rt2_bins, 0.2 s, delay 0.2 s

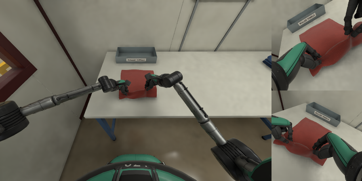R 519 -76 879, 2 31 -95, 100 8 4, 0, tips 15 36 125, 24 52 126, 6 51 127, -10 43 56, -22 42 51. L 524 66 826, -3 -26 -96, -99 11 0, 1, tips 17 -34 125, 26 -49 125, 5 -51 127, -11 -43 56, -22 -42 51. Base. Head 0 46. Camera 114 0 1340, 64 0 -77, 0 -100 0

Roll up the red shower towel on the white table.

0 128 128 129 126 129 128 255 128 128 128 128 128 128 128 128 128 128 128 128 128 128 128 127 128 137 127 127 128 255 128 128 128 128 128 128 128 128 128 128 128 128 128 128 128 128 128 128 128 128
